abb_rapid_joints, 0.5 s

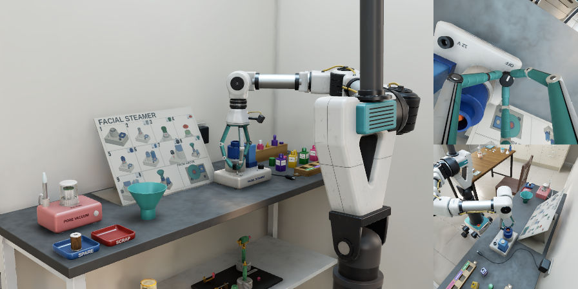R joints 101 40 -96 79 -84 89 127, 616 -181 83, 0 1 -100, -2 100 1, 20, tips 0 -13 199, 14 8 199, -17 10 199. Torso joints 303. Camera -629 1039 533, 73 -65 -21, -67 -74 0
MoveAbsJ [101.5,40.1,-96.3,78.8,-84.3,89.3,127.4], vmax, fine, tool0;
g_MoveTo 19.7;
Set_thumb [0.0,-13.4,198.9];
Set_index [13.5,7.9,199.4];
Set_middle [-17.2,9.6,199.4];
Set_torso [302.9];

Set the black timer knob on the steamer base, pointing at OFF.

MoveAbsJ [101.3,40.6,-96.4,79.2,-84.6,89.0,128.2], vmax, fine, tool0;
g_MoveTo 4.9;
Set_thumb [0.0,-2.6,195.1];
Set_index [-2.2,-0.4,193.4];
Set_middle [-0.3,0.4,193.6];
